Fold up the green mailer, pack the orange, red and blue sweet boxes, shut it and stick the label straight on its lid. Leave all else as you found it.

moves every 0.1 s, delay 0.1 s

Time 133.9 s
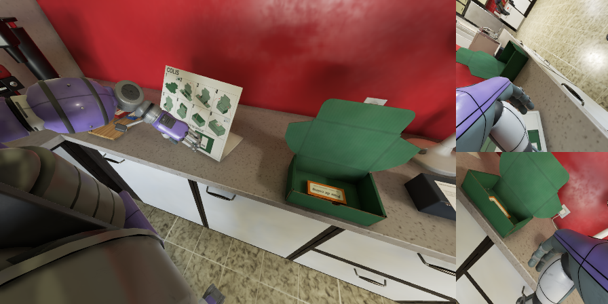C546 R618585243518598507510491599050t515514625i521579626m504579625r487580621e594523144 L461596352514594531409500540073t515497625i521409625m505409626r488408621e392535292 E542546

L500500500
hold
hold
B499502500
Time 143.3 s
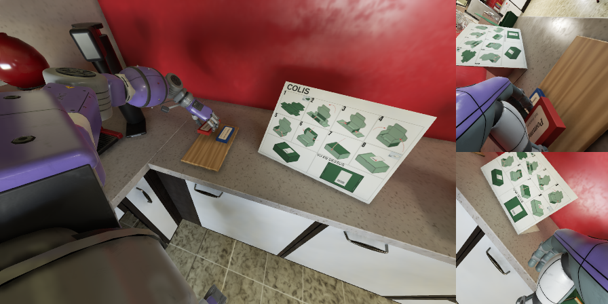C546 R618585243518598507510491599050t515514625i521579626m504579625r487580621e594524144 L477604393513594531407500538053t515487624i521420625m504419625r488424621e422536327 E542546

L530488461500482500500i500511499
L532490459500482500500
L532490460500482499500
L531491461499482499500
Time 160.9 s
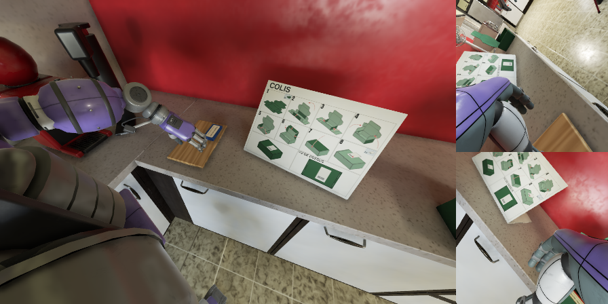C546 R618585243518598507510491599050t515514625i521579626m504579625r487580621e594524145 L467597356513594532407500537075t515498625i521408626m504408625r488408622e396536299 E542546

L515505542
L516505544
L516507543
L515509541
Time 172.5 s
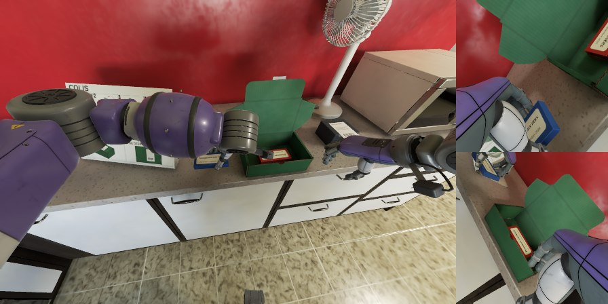C546 R580585318509598517441491580050t515514625i521579626m504579625r487580621e625524228 L493591332466594500501500400050t515486625i521420625m504421626r488426622e432537303 E500546

B506463512
B506465512
B506465512
B506466511
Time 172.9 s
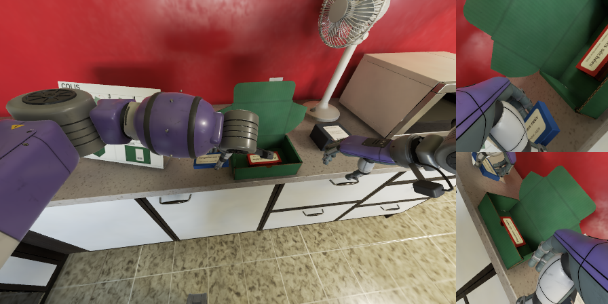C546 R580585318509598517441491580050t515514625i521579626m504579625r487580621e628524229 L493591332466594500501500400050t514486625i521420625m504421626r488426622e434537303 E500546

B506467510
B506469510
B505470510
B504472509
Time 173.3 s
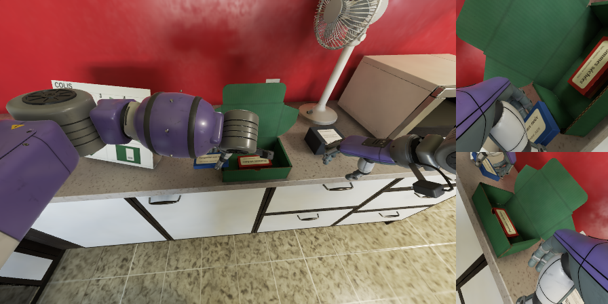C546 R580585318509598517441491580050t515514625i521579626m504579625r487580621e627524228 L493591332466594500501500400050t514486625i521420625m504421626r488426622e434537303 E500546

B504473508
B505474508
B505476508
B504478508
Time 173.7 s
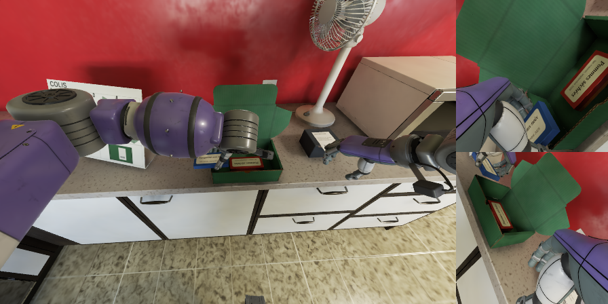C546 R580585318509598517441491580050t515514625i521579626m504579625r487580621e627524229 L493591332466594500501500400050t514486625i521420625m504421626r488426622e434537303 E500546

B503481507
Lt500483497 B503483505
B502484505
B502486505
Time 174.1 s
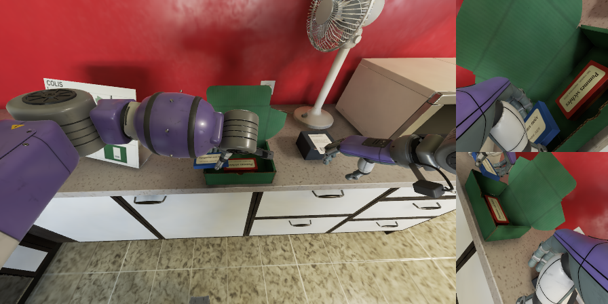C546 R580585318509598518441491580050t515514625i521579626m504579625r487580621e627524228 L493591332466594500501500400050t514486624i521420625m504421626r488426622e434537303 E500546

B502488504
B502490503
B501492502
B501494502
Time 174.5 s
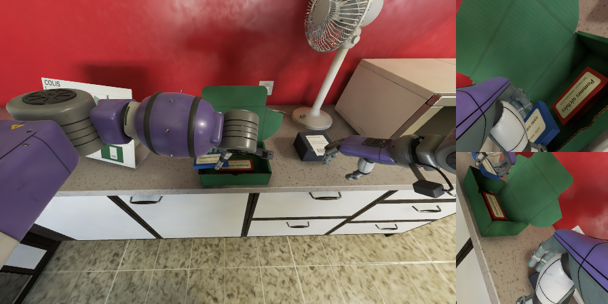C546 R580585318509598517441491580050t515514625i521579626m504579625r487580621e628524228 L493591332466594500501500400050t514486624i521420625m504421626r488426622e434537303 E500546

B501496501
hold
hold
hold
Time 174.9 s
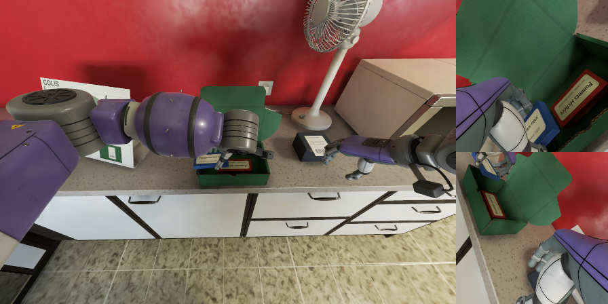C546 R580585318509598517441491580050t515514625i521579626m504579625r487580621e628524228 L493591332466594500501500400050t514486624i521420625m504421626r488426622e434537303 E500546

hold
hold
L508502506
L517504512
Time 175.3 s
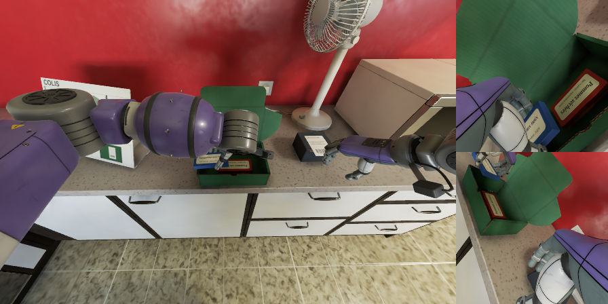C546 R580585318509598518441491580050t515514625i521579626m504579625r487580621e628524229 L494592333466594500501500400050t514486624i521420625m504421626r488426622e436537303 E500546

L527506518t501483498i499505500m501513496
L534508523
L535515524
L528522520500499500500
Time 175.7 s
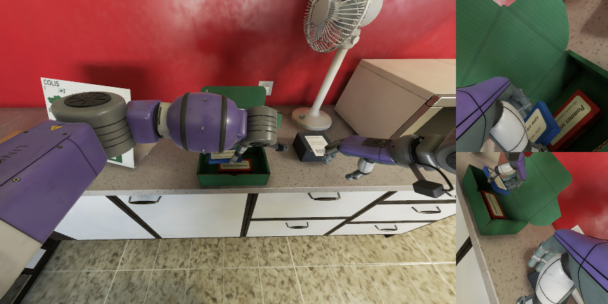C546 R580585318509598517441491580050t515514625i521579626m504579625r487580621e628524229 L506595341466594500501500400050t515486625i521420626m504422626r488426622e446539304 E500546

L516528511e521512498
L505530503e508513498
L501527500e502513497
L500519500
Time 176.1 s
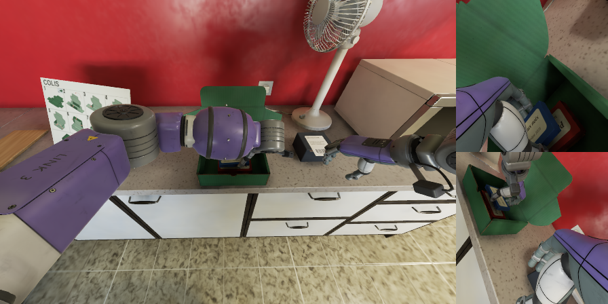C546 R580585318509598517441491580050t515514625i521579626m504579625r487580621e628524228 L512608345465594499502499400050t516486625i521420626m504422625r488426622e456546304 E500546

L500509500
hold
hold
Rt500499500i500502500m500502500r500502500 L500499500t499487498i500503500m500509498
Rt500495500i500506500m500505500r500505500 L500497500t500496500i500501500m500503500
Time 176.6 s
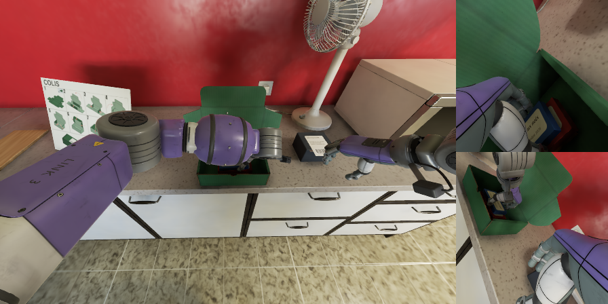C546 R580585318509598517441491580050t515514625i521579626m504579625r487580621e628524229 L512611345465594499502500400050t516486625i521420626m504422625r488426622e457548303 E500546

L500489500t500501500i500499500m500499500r500499500
R500500501 L499478500t500501500i500499500m500499500r500498500
R499499504499501503500 L497466500500500498500t500501500i500498500m500498500r500497500
R498499509497503507500 L491460499500500496500t500502500i500497500m500498500r500497500e481478504
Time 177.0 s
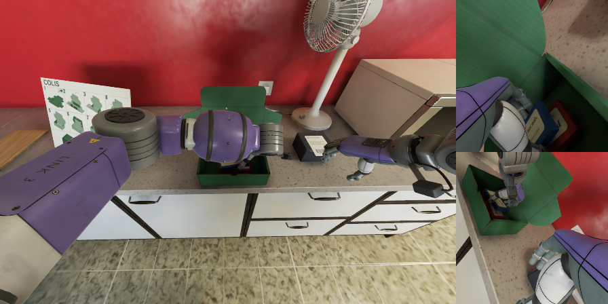C546 R580585318509598517441491580059t515510625i521584626m504584625r487584621e628524229 L511606345466594499502500400053t516488625i521419626m504420626r488425622e456545304 E500546

R496499514496504510500 L478467498500500490500t500505500i500494500m500494500r500492500e461483501
R495498518495505513500 L465480496500499485500t500509500i500491500m500490500r500486500e441494494
R494497521494506515500 L458490495500498482500i500494500e434502486
R495498522494507515500 L457494495499498481500t499504500e432505479
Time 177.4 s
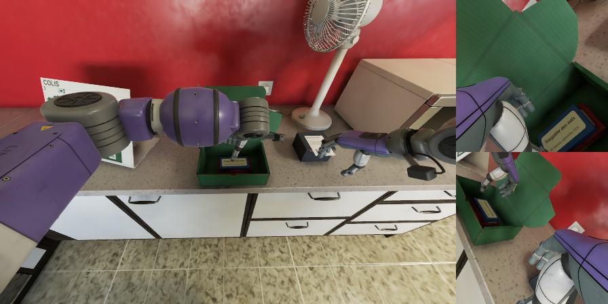C546 R577585325492599510448487585060t515509625i521584626m504584625r487584621e627531235 L501592344482598500502501400069t516495625i521411626m504412626r488413622e432539302 E500546

R496499522494507515500 L458495495499499481500e435507473
R496499521494507516500 L458495495500499481500e438506467
R495498521494507516500 L458495495500499481500
R495499521494506515500 L458495495500499482500
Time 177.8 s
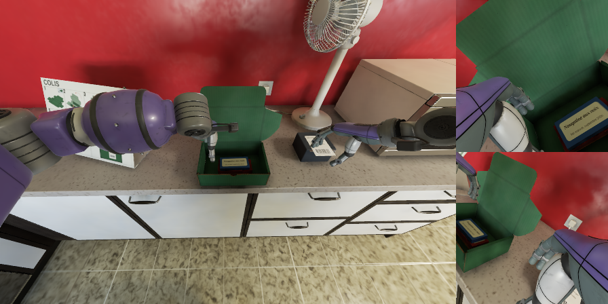C546 R574584334470595503461485591060t515509625i521584626m504584625r487584621e626539243 L484589341511599500504500400073t515497625i521410626m504409626r488409622e405542287 E500546

R495499521495506515500 L459495495500498482500
R495499521495507515500 L459496495500498481500
R495499521494507515500 L460496496500499481500
R495500521494507515500 L462496498500499481500
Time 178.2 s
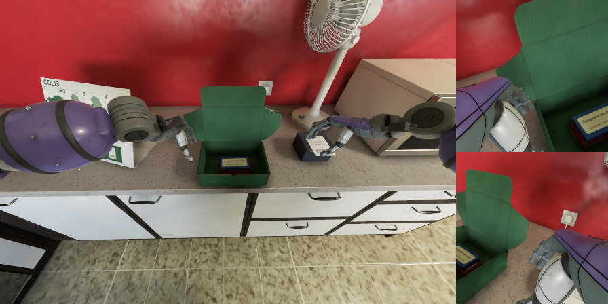C546 R572583341451587499471485595060t515509625i521584626m504584625r487584621e624545248 L469587339535594501506499400073t515497625i521410626m504409626r488409622e390542272 E500546

R495500521494507515500 L468496505499499481500
R495500521494507516500 L475497512499498481500
R495500521494506516500 L483497520500498481500
R494501521494506515500 L489498525500498482500e502502503
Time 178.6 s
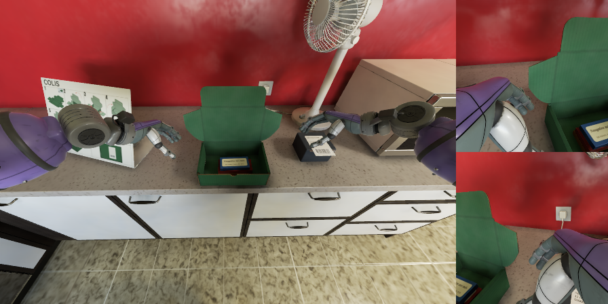C546 R569582351432573497484489598060t515509625i521584626m504584625r487584621e620552256 L456585341560580501507496400073t515497625i521410626m504409626r488409622e382541257 E500546

R494500521494507515500 L492498528500498482500
R495500521494507516500 L493497530500497481500
R495501520494507515500 L493498529500497481500
R494500520494507515500 L493498529500498481500
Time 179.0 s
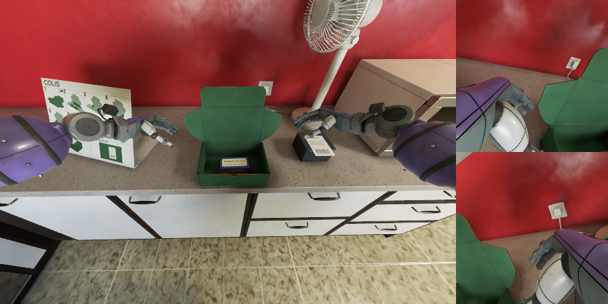C546 R565582361415552498496498600060t515509625i521584626m504584625r487584621e612559264 L452583355581558504509494401073t515497625i521410626m504409626r488409622e385547262 E500546

R494500519494507515500 L494499528500498482500
R494501518495506514500 L495499526500498483500
R495500515496505511500 L496498521500498486500
R496500510497504508500 L497499515501498490500
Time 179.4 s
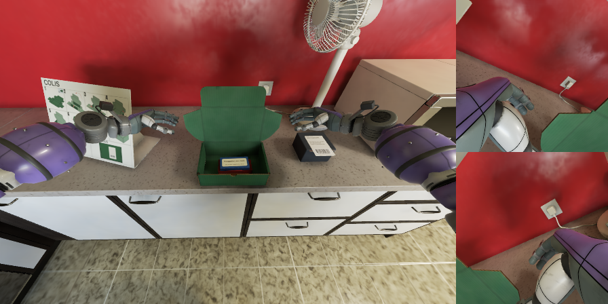C546 R562581368406535502504506600060t515509625i521584626m504584625r487584621e608563269 L450582365593537506509492401073t515497625i521410626m504409626r488409622e390556266 E500546

R498500505 L498499508501499495500
hold
hold
R500500500500500500500
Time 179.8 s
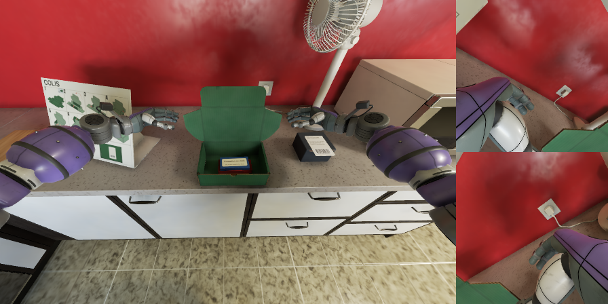C546 R561581371404528504507509599060t515509625i521584626m504584625r487584621e606564271 L449581370596529507510491401073t515497625i521410626m504409626r488409622e394560269 E500546

hold
R500500500 L501500500e501505499
Le504513498
Re502497500 Le507517497
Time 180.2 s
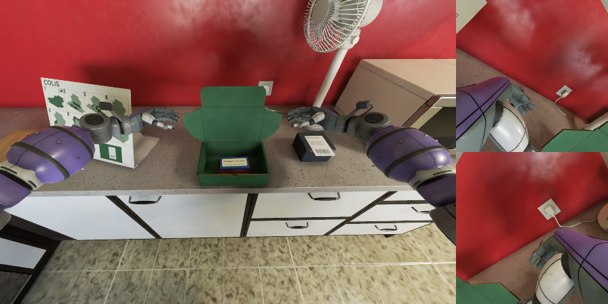C546 R561581371404528504507509599060t515509625i521584626m504584625r487584621e606564270 L450581369595529507510492401073t515497625i521410626m504409626r488409622e395562268 E500546

Le509518498
Le511519498
Le513520499
Le514519499
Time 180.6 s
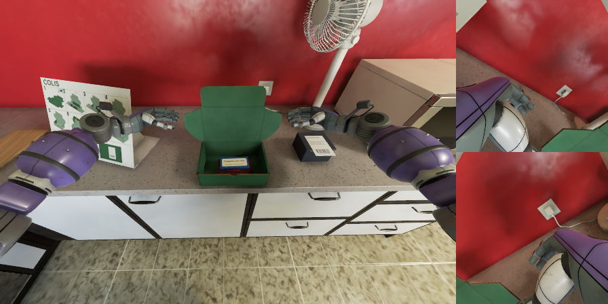C546 R561581371404528505507509599060t515509625i521584626m504584625r487584621e606564270 L450581369595529507510491401073t515497625i521410626m504409626r488409622e398568267 E500546

Le516519500
Le516518501
Re497506500 L500500500
Re492512500
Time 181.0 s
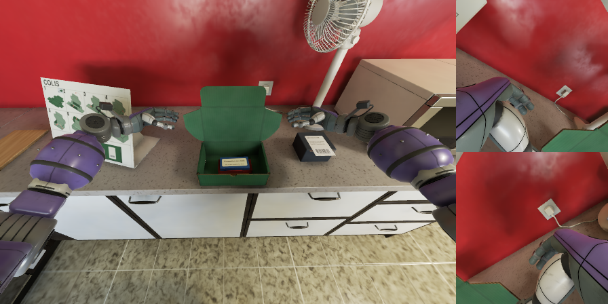C546 R561581371404528504507509599060t515509625i521584626m504584625r487584621e606564270 L450581369596529507510491401073t515497625i521410626m504409626r488409622e405577267 E500546

Re490515500
R500500500e488516501
Re488516501
Re487514502
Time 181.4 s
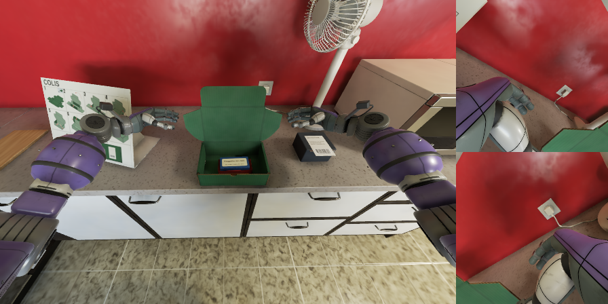C546 R561581371404528504507509599060t515509625i521584626m504584625r487584621e602570270 L450581369595529507510491401073t515497625i521410626m504409626r488409622e405577268 E500546

R497501500e486514502 L503501500500500499500t500498500i500502500m500503500r500504500
R488501500500500501500e486513501 L512501501t500497500i500503500m500505500r500505500
R477503500500500502500e488513499 L523503501500500498500i500503500r500505500
R466503501500500503500e489512499 L535504502500500497500t500497500i500504500m500504500
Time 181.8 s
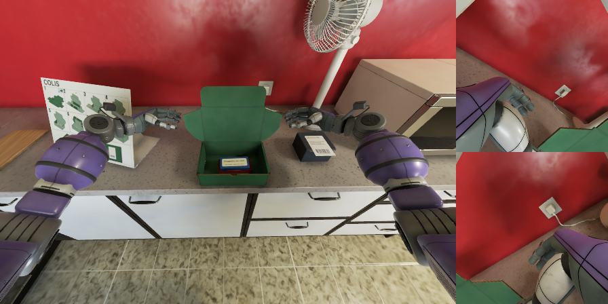C546 R556581371404527505507509599060t515509625i521584626m504584625r487584621e595577271 L455581370596527507510492401067t515495625i521412626m504414626r488414622e407578268 E500546

R457506501500501503500 L543506502500500497500t500497500
R453505501500501503500 L547505502500499497500t500497500
R456505500500503503500 L544505502500497497500t500499500m500501499
R470504500500508501500 L531504501500492499500t500501500m500500499
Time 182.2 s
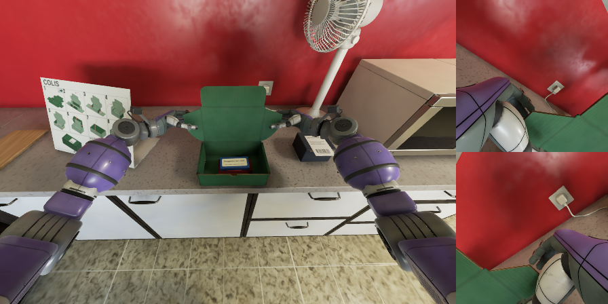C546 R537583371403523507509510599060t515509625i521584626m504584625r487584621e589583270 L474583371597523509511491401061t515492625i521415626m504416626r488415622e413582270 E500546

R482502498500513500500 L519502499499488501500t500499500
R488500496500516499500 L512500496500485501500t500493500i500504500m500502500e502510488
R490500493500516499500 L510500493501483501500t501486499i500507500m500504500e513520484
R489499490501517499500 L511499491501483501500t500501500i500499500m500499501e525528481
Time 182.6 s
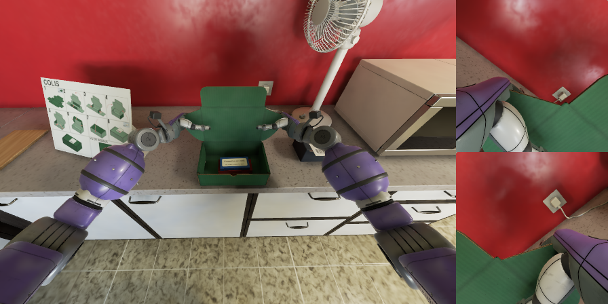C546 R532584371406524525528509596060t515509625i521585626m504584625r487584621e591585266 L479584371594524526529491405056t515488625i521418626m504417625r488415622e414585267 E500546

R487498488501517499500 L513499489500483501500m500497500e538533480
R481499487500517498500 L518499488499482502500e550533481
R482501491499518498500 L517501491499481503500m500499500e552527484
R483501496499518498500 L517502495500481502500e549519488
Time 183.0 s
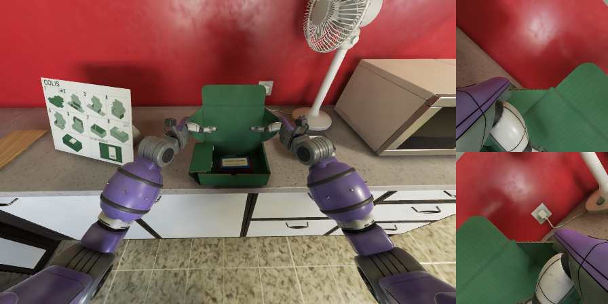C546 R528583367416525548551508586060t515509625i521585626m504584625r487584621e581595258 L484583367583525549553492415060t515491625i521416626m504415625r488415622e427597259 E500546

R483502499499516498500 L517502498500483502500
R485502501500513499500 L515501500499487501500
R489502501500508499500i500498500 L511502501499493501500
R495502500499499500500 L505502500500501500500i501505500
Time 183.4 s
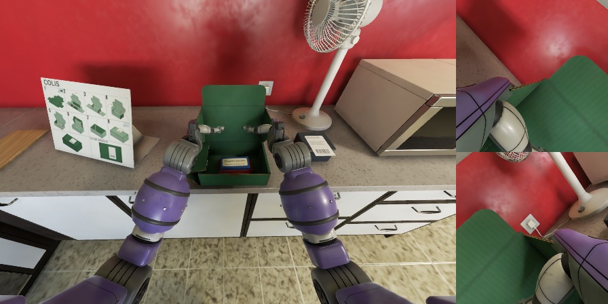C546 R523583367429526566569506572062t515509625i521589625m504584625r487584621e557604253 L489583366570527567570493429063t515491625i520410625m504415626r488415622e448604254 E500546

R500502499499492500500i501493500 L500502499500508500500i501507501
R505502499499486501500i501492500 L495501499499513499500i501507501
R509502499499483501500e555483508 L491501498499517499500i500507500
R512501498499482501500i500495500 L488501498499519499500
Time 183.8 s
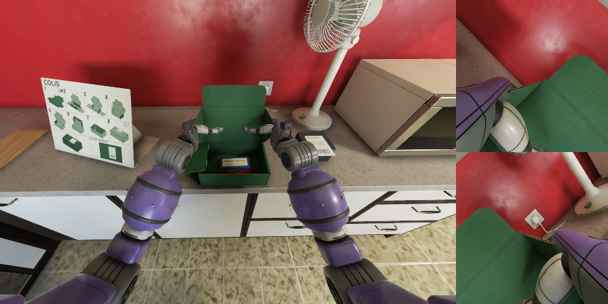C546 R524583366420525555558508581060t515509625i522584625m504584625r487584621e566602254 L487583366578525557560492420061t515491625i521415626m504415626r488415622e440602255 E500546

R515500498499481500500i499498500 L484500498499519500500
R520498498499481498500i499502500 L480498498499519502500i500498500
R525496499498481496500i500503500 L477496498499519504500i500497500
R527495499498482495500i500503500 L475495498498518505500i500497500
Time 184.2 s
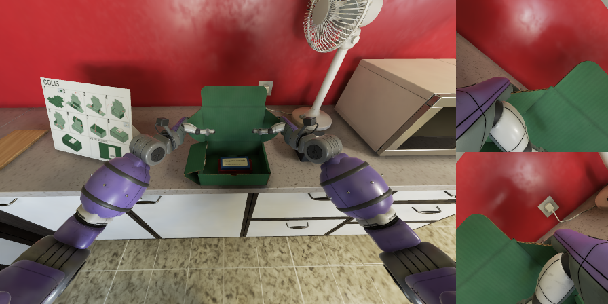C546 R530582364409527530534508594059t515509625i521582625m504584625r487584621e591589258 L481582363591527532535492407059t515491625i521418625m504415626r488415622e416591260 E500546

R528494500498483494500 L472494499497517506500
R526494500498483493500 L472494500498517507500
R525494500499482493500 L473494501499518507500
R526496503499483492500 L474495503499518508500
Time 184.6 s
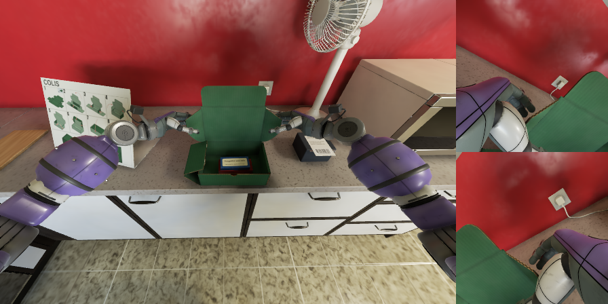C546 R543580363407537502506509599060t515509625i521584625m504584625r487584621e603573265 L469580362593537504508491401060t515491625i521416625m504415626r488415622e399571266 E500546

R526497506500484491500 L475496505500517509500
R523498510501484491500 L478498510501516509500
R515500515501484491500 L484500515501516510500
R502501523501484491500 L497501522501516509500
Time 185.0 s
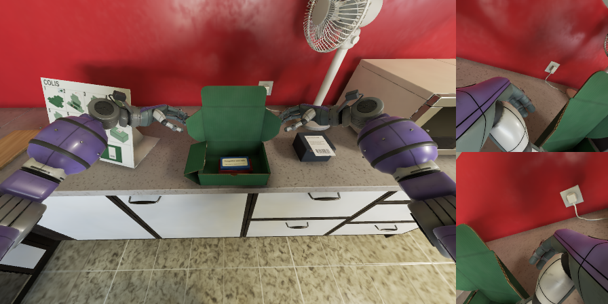C546 R552580366415549481483509598060t515509625i521584625m504584625r487584621e598566278 L459580365585549482484491402060t515491625i521416625m504415626r488415622e404565277 E500546

R490501524502486493500 L510501524501514507500
R481501516501491496500 L519501517501509504500
R481501508500495498500 L520501508501504502500
R489501502 L511500501
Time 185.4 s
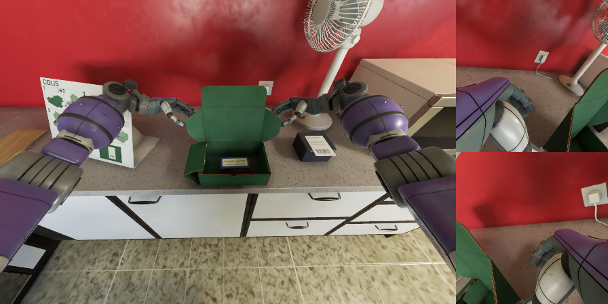C546 R547580372422554469469509595060t515509625i521584625m504584625r487584621e587558290 L464580371578555471471491405060t515491625i521416625m504415626r488415622e415560288 E500546

L503500500500500500500
hold
hold
hold
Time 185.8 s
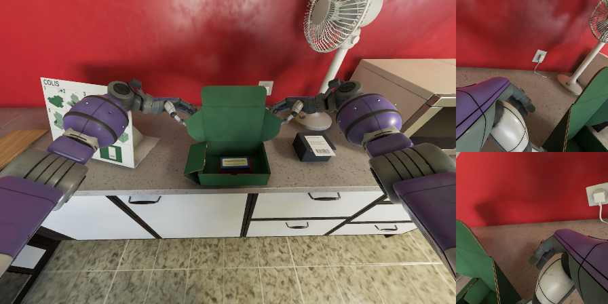C546 R545581373422554468468509594060t515509625i521584625m504584625r487584621e585557292 L466580372578555470470491405060t515491625i521416625m504415626r488415622e417560290 E500546

R507500497500503501500t500499500i500501500m500502500r500502500 L493500497500497499500t500501500i500501500m500501500r500501500
R515500495500507503500t500494500i500507500m500507500r500507500 L484500494499493497500t500497500i500505500m500505500r500505500
R524500491499510504500 L475501490499488494500
R529499487499512505500i500504500 L471500487500487493500t500496500
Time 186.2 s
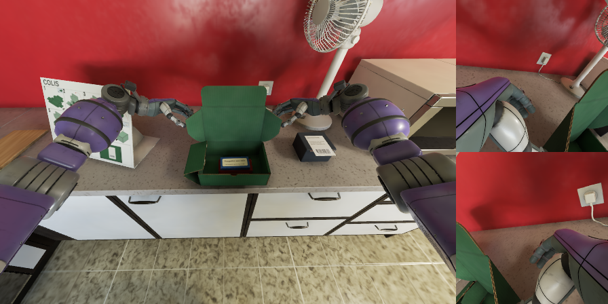C546 R549581371419552474474509596068t515506625i521589625m504589625r487589621e589560289 L462580370582552476477491403056t515490625i521419625m504418626r488418622e413561286 E500546

R526501478500512501500 L476501484506493496500t500497500
R519503469501510495500 L486503484512500500500i500502500m500501500
R508504462501505490500e536501455 L494504485515505502500t500493499i500505500m500503499e490508483
R498503459501501486500 L498504486516508503500t500499500i500501500m500501500
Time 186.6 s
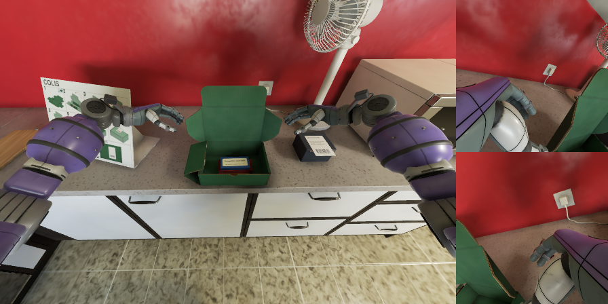C546 R559581361418555488491508599072t515503625i521591625m504591625r487591621e603566272 L453581364585551488484504401050t515486625i521422625m504421626r488420622e403568274 E500546

R493504459502500484500 L500504487516509503500i500498500m500499500
R492505459502500484500 L500506488516508504500t500502500
R490504462501499484500 L500505487516508504500
R487504467501499483500 L500504486516509504500
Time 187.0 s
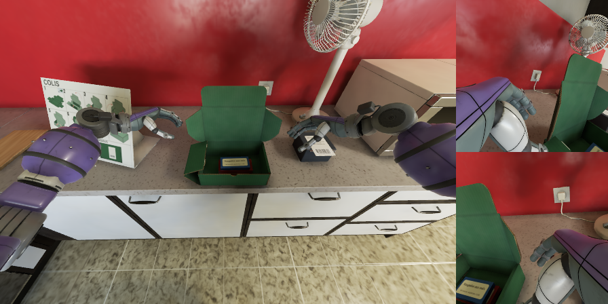C546 R557584342436576490494508600073t515503625i521591625m504591625r487591621e618559253 L453584358580560492469529409050t515485624i521421625m504420625r488420622e401572268 E500546

R481505477501499483500 L500504487515509504500
R476506486501500483500 L500505488515508504500
R470505496502500484500 L500505487516508504500
R466505503502500484500 L499504487516509503500
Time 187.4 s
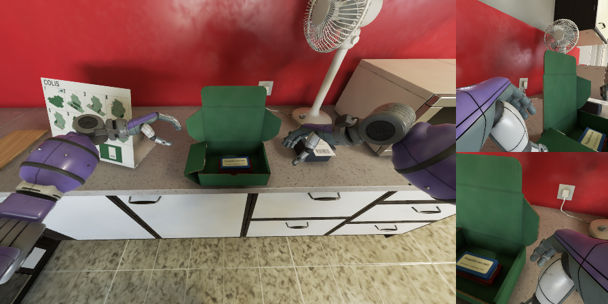C546 R548587335457590493496506600073t515503625i521591625m504591625r487591621e616559256 L453586352575566497456547423050t515485624i521421625m504420625r488420622e401576264 E500546

R464505506502500483500 L499504487516509503500
R463506507502500482500 L500505487516509504500
R463506506502500483500 L500505486516509504500
R464505506502500483500 L500505487515508504500
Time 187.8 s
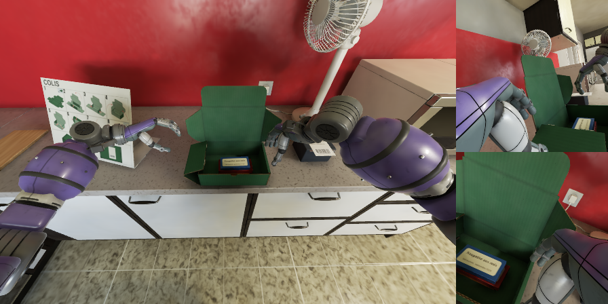C546 R533590338481598496498504600073t515503625i521591625m504591625r487591621e602566273 L452588347571570504444560443050t515485624i521421625m504420625r488420622e402579261 E500546

R463505506502500483500 L500505487516508504500e498503493
R463507506502500483500 L501506488516508504500
R465513507502500484500 L505510491516509504500
R469520508502500486500 L511514496516509504500
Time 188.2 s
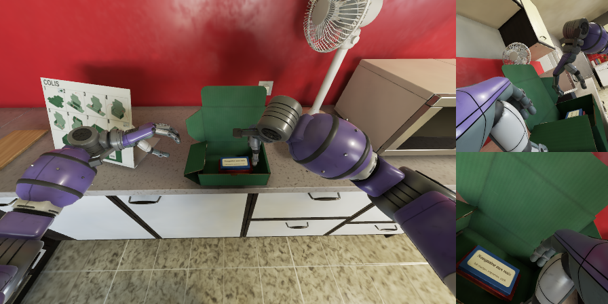C546 R520593340502600498499502600073t515503625i521591625m504591625r487591621e588567285 L453590343568572512436567463050t515485624i521421625m504420625r488420622e402580258 E500546

R481529508502500491500e475505509 L515517501516508504500
R493534508501500496500e491508499 L517518504515508504500
R499534506e498511494 L519519504515508504500
R500529503e500511493 L518519504514508504500
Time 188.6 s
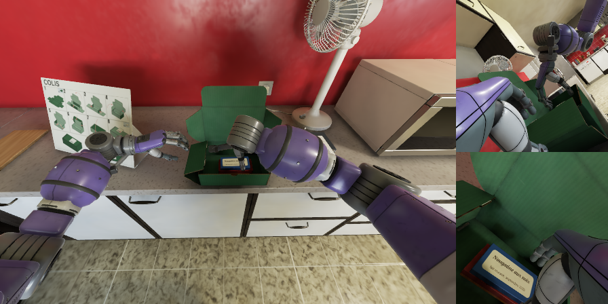C546 R514605344514599500499500600073t515503625i521591625m504591625r487591621e576570290 L459598343566572521428569488050t515485624i521421625m504420625r488420622e407584261 E500546

R500523501e501509494 L514515503512506503500
R500518500e501506495 L509510502509504502500
R501511499 L505506501
L501501501501501501500
